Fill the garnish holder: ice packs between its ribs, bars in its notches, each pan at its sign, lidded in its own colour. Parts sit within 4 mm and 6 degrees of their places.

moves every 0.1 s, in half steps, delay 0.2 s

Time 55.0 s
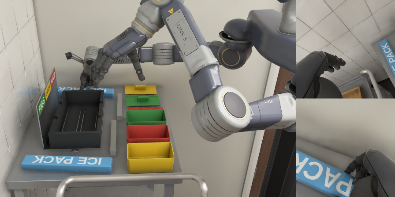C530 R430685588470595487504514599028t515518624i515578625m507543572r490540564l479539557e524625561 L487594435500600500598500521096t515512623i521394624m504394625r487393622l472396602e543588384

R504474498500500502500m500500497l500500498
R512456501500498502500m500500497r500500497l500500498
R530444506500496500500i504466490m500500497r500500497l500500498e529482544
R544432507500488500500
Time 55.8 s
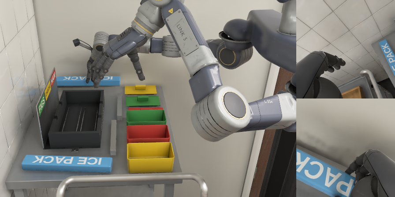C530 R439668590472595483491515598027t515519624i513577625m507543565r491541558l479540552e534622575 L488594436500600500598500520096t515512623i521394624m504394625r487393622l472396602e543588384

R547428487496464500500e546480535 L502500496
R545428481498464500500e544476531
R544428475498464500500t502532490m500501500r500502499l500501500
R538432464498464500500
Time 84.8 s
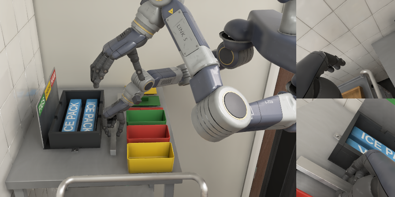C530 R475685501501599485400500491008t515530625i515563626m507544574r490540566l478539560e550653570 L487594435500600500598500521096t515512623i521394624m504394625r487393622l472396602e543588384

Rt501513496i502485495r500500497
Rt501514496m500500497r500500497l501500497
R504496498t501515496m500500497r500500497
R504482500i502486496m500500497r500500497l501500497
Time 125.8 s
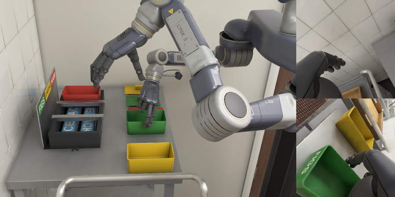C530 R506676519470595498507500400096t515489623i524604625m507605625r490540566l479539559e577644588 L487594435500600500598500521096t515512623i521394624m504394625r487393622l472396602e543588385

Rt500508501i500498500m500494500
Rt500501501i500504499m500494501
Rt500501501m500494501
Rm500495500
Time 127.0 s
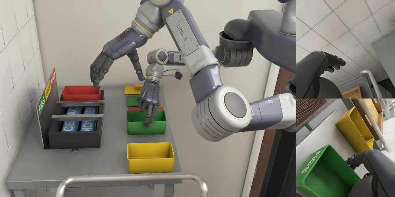C530 R506675519470595498507500400085t516498625i523599626m507596625r490540562l479540556e577644588 L487594435500600500598500521096t515512623i521394624m504394625r487393622l472396602e543588385

R465428486l500500498e433456506
R441432478r500501497l500500498e416454499
R426442471e405454486
R416450469m500489500l500501498e405458476
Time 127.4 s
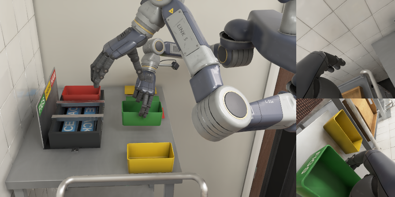C530 R500662517470595498507500400084t515498625i523599626m506596625r490540559l479540553e569637589 L488594435500600500598500520096t515512623i521394624m504394625r487393622l472396602e543588385

R412458470498500500500e410460468
R410468470r499501499e414464460
R408472470500500502500e419468453
R406478470e423468447
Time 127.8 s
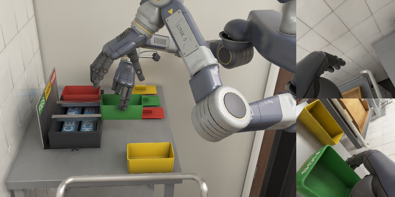C530 R481652510472596497507499400084t515498625i523599626m506596625r490541557l478541551e549627585 L487594435500600500598500521096t515512623i521394624m504394625r487393622l472396602e543588385

R406484472r500501499
R405490474
R405496476
R417508479e446478430
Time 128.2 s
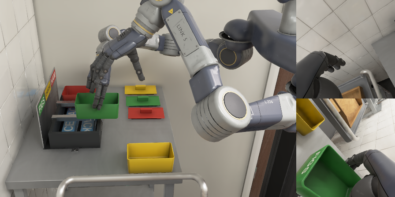C530 R459648504471596497507499400084t515498625i523599626m506596625r490542556l478541551e532620573 L487594435500600500598500521096t515512623i521394624m504394625r487393622l472396602e543588385

R433520484
R462526492
R488526497
R500516502
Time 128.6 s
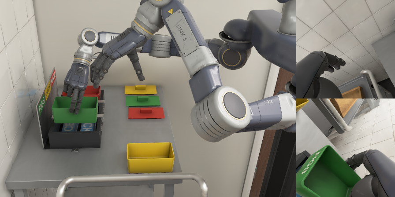C530 R441651499471596497507499400084t515498625i523599626m506596625r490542556l478541551e520616558 L487594435500600500598500520096t515512623i521394624m504394625r487393622l472396602e543588384

hold
hold
hold
R504502500500500498500
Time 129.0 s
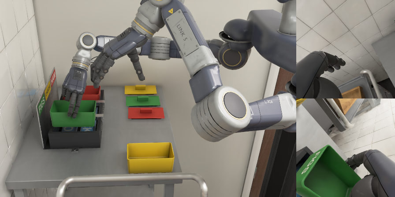C530 R440654499471596498507500400084t515498625i523599626m506596625r490542556l478541551e519618556 L488594435500600500598500520096t515512623i521394624m504394625r487393622l472396602e543588384

R504506500500500496500
R504510500
R504514500500500498500
R504520500
R504526498
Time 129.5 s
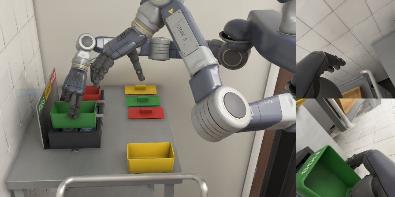C530 R441656499473596498507500400084t515498625i523599626m506596625r490542556l478541551e519618556 L487594435500600500598500521096t515512623i521394624m504394625r487393622l472396602e543588384

R504528498
R502526498t499514501i500497501m500488500
R502524500
R504518500
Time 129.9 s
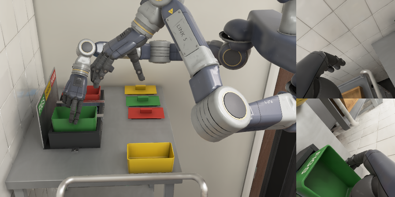C530 R441662499473596498507500400084t515498625i523599626m506596625r490542556l478541551e519622555 L487594435500600500598500521096t515512623i521394624m504394625r487393622l472396602e543588384

R504512498
R504508498
hold
hold
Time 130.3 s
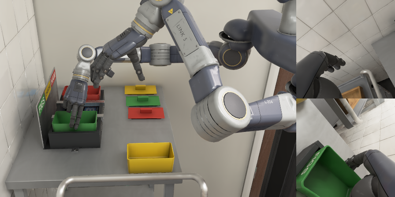C530 R441667500473596498507500400085t514498625i523600626m506595626r490542556l478541551e520624555 L487594435500600500598500521096t515512623i521394624m504394625r487393622l472396602e543588384

hold
R502500498500500500500t500507501i500498500m500495500
Rt500501500i499500500m500499500
Rt500499500i500501500m500502500
Rt500499500i500502499m500503500
R502498500m500502500
R502496500
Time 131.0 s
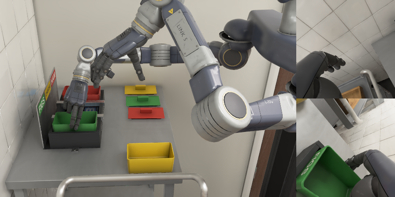C530 R441667499473596497507499400089t514495624i523600626m506597626r490542556l478541551e520625555 L487594435500600500598500521096t515512623i521394624m504394625r487393622l472396602e543588384

R502484500t500501501e496484500
R504470498
R514462493500500502500t500502501i501504499
R529462486t500499500m500504500r500499502l500499502
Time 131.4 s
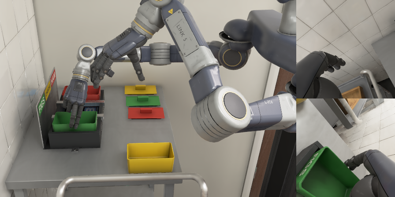C530 R441665499473596497507499400090t514493625i523598627m506598626r490542556l478541551e520623555 L487594435500600500598500521096t515512623i521394624m504394625r487393622l472396602e543588384

R554470473498500504500i501503499r500497503l501497503
R577480461498500504500r500499506l500498505
R589492458498500504500t501499500r500499504e533516542
R593496454498500506500t501499500r500500503l500500502e532512538
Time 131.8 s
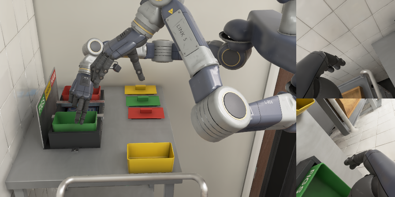C530 R449658495471596497507499400093t514493625i524601626m506601626r490540559l479539553e522622560 L487594435500600500598500520096t515512623i521394624m504394625r487393622l472396602e543588385

R593498452496500506500r500500502l501500502e528516530
R593500452496500504500i500501500r500500502e525514524
R593504452498500504500r500500502l501500502
R593506452498500504500r500500502
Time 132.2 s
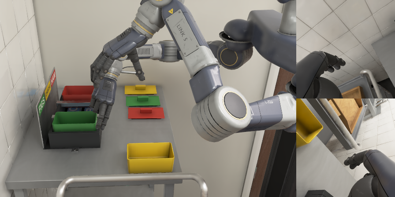C530 R469658485467594495507497400094t515492624i524601626m506602626r490540563l478539557e530626569 L488594435500600500598500521096t515512623i521394624m504394625r487393622l472396602e543588385

R593506452498498504500r500500502l500500502
R593508454498498504500
R591512454498500504500e502508500
R589516456498500506500e497508492
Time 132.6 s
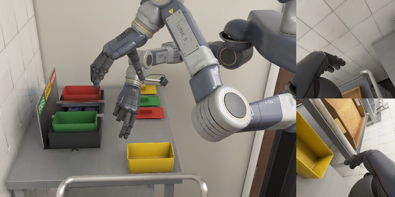C530 R489659475464593493507495400095t515492624i524602626m506602626r490540566l479539559e534628573 L488594435500600500598500521096t515512623i521394624m504394625r487393622l472396602e543588385

R581522459498500504500e495518488
R564528466498500504500
R537530480498500502500
R516528493
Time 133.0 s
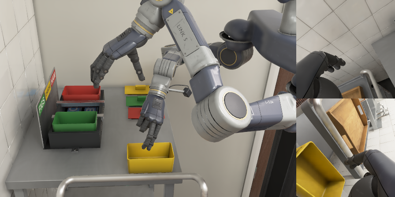C530 R507663466460591492507494400095t515492624i524602626m506602626r490540566l479539560e534631571 L488594435500600500598500521096t515512623i521394624m504394625r487393622l472396602e543588385

R506516500
R502504500
hold
hold
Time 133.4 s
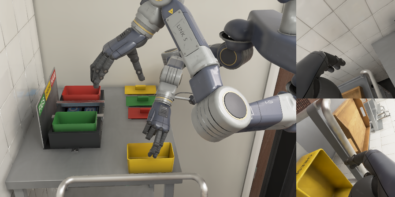C530 R511668464460591491507493400095t515492624i524602626m506602626r490540566l479539560e535636570 L487594435500600500598500521096t515512623i521394624m504394625r487393622l472396602e543588385

hold
hold
hold
R500500502
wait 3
